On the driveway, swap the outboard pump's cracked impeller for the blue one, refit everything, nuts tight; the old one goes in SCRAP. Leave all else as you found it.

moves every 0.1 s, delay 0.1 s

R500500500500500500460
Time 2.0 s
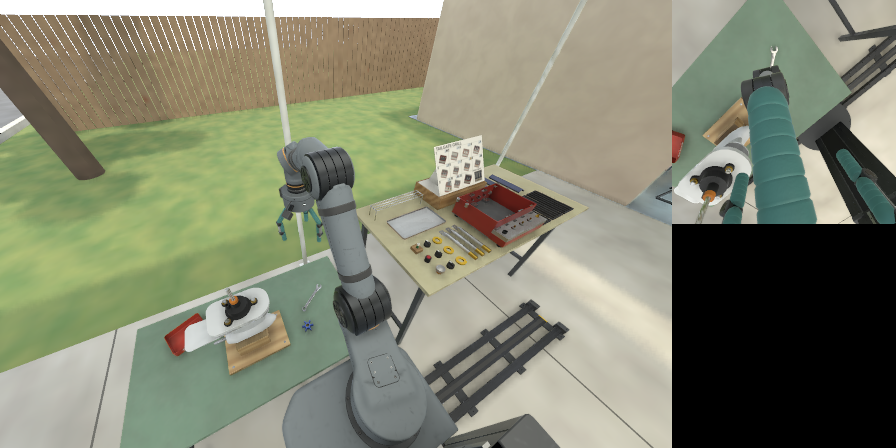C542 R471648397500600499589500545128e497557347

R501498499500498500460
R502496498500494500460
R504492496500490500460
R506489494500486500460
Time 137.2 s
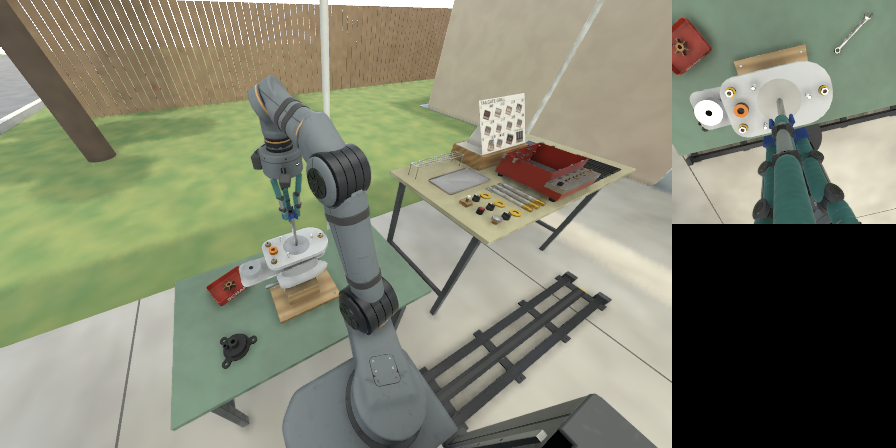C542 R468607378500600500556500583024e503550333

R500502500
hold
hold
R500506500e504501502
R500514500
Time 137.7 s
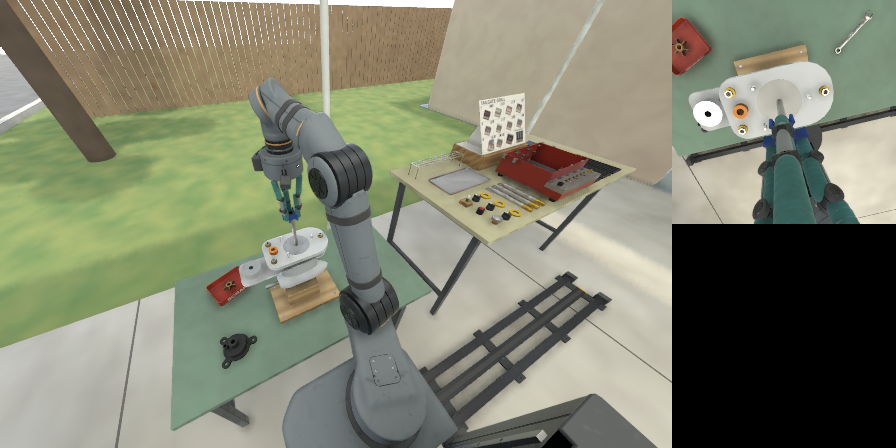C542 R468608378500600500556500583024e503550334

R500523500
R500531500
R500535500
R500535500
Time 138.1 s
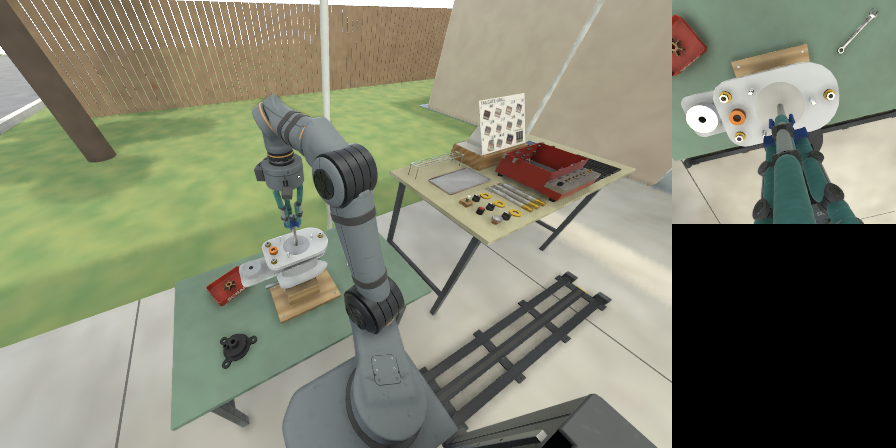C542 R468620378500600500555500583024e506550333

R500535500
R500534500
R500529500
R500522500
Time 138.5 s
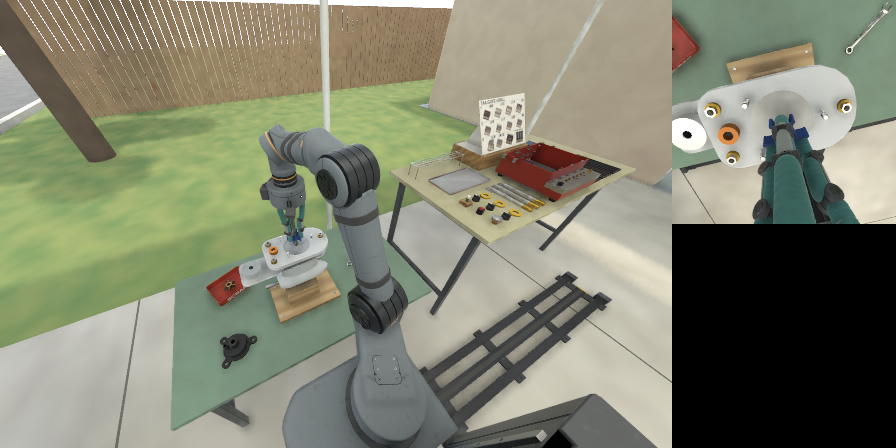C542 R468634378500600500556500583024e506550334

R500515500
R500511500
R500506500
hold
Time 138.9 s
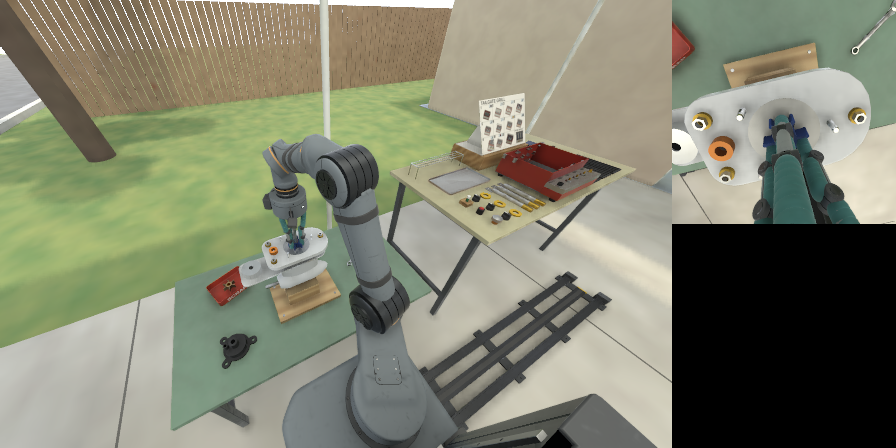C542 R468638378500600500555500583024e505551335

hold
R500505500
R500507500
hold
hold
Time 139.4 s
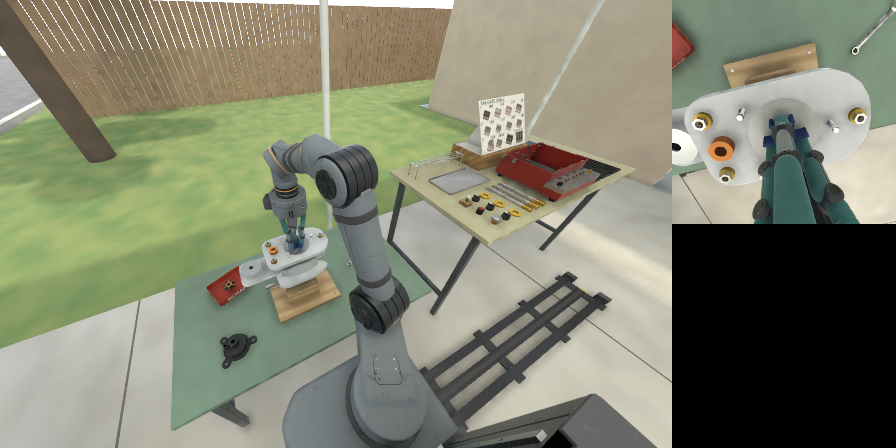C542 R467638378500600500555500583024e505551335

R500504500
R500502500500500500526
hold
R500501500
hold
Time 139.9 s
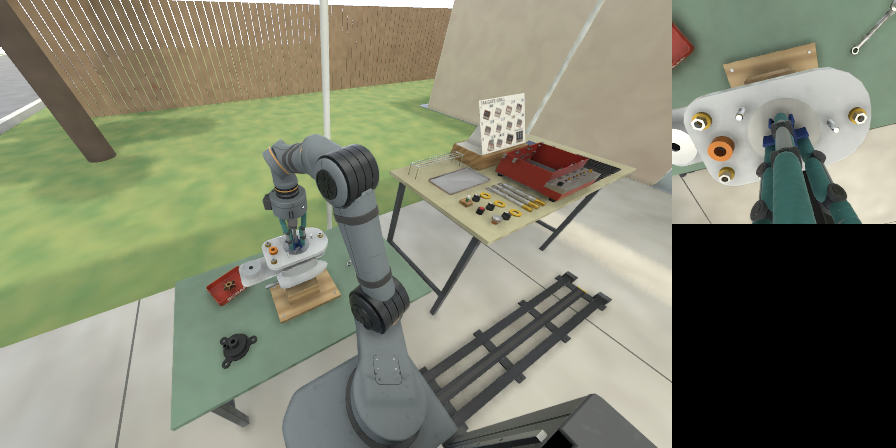C542 R468639378500600500555500583042e506551335

hold
hold
hold
hold
R500494500
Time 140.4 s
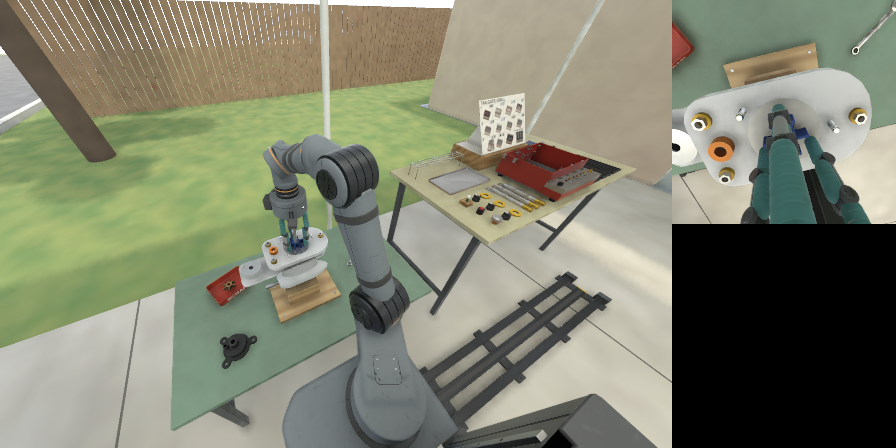C542 R468639378500600500555500583050e506551335

R500488500500501500500
R500485499500505500500
R499484499500510500500
R496488498499514500500
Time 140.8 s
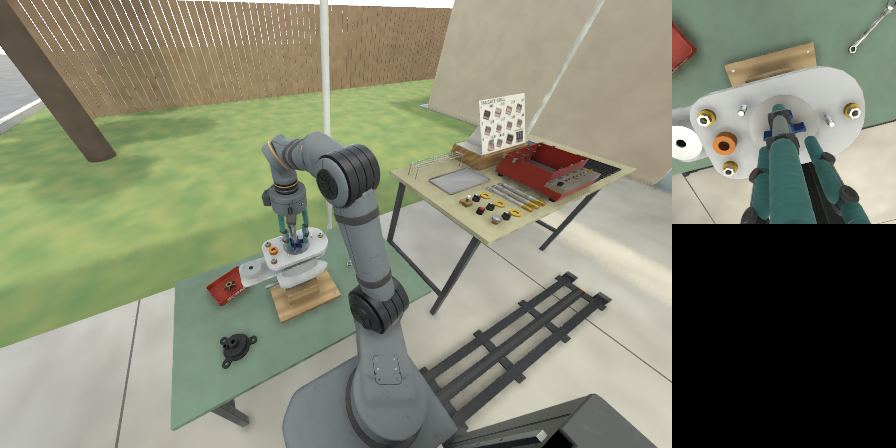C542 R468632378500600501562500579050e506550333

R492493496499517500500
R489498495500517499500
R486500493500516500524
R478501489500513500500
